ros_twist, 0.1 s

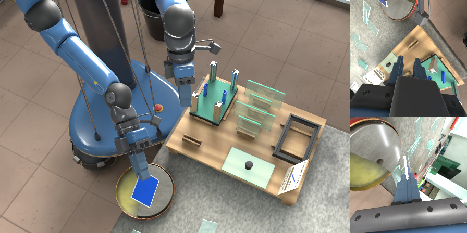R 648 -25 110, 87 2 -49, 40 56 73, 3. L 518 139 218, 37 -6 -93, -91 17 -37, 24. Base. Camera 1075 -43 1091, -50 14 -85, 31 95 -3

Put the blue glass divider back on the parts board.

right_twist: {linear: {x: 0.003, y: -0.002, z: 0.087}, angular: {x: 0.00, y: 0.00, z: 0.00}}
right_gripper: {position: 0.000}
left_twist: {linear: {x: 0.001, y: 0.000, z: 0.086}, angular: {x: 0.00, y: 0.00, z: 0.00}}
left_gripper: {position: 0.024}
cmd_vel: {linear: {x: 0.000, y: 0.000}, angular: {z: 0.00}}
